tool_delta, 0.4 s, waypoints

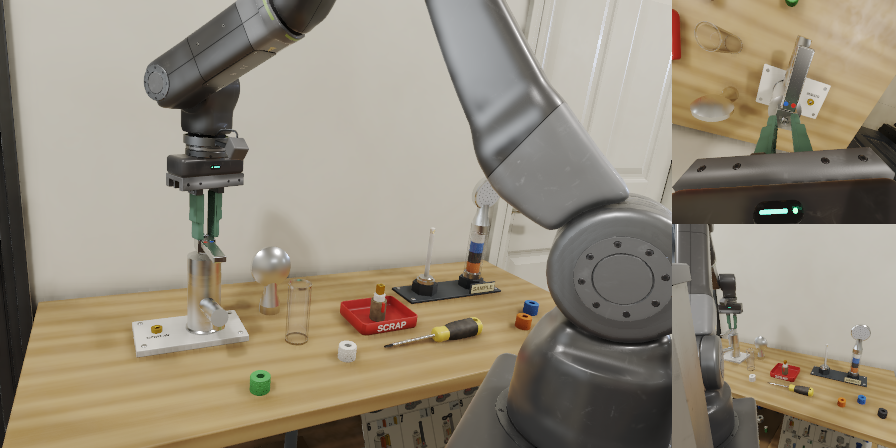R -191 232 747, 0 100 0, -67 0 -74, 18. Base. Camera 415, 2 26 96, 100 -8 0

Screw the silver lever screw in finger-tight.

R501500501500500500489 B500500500
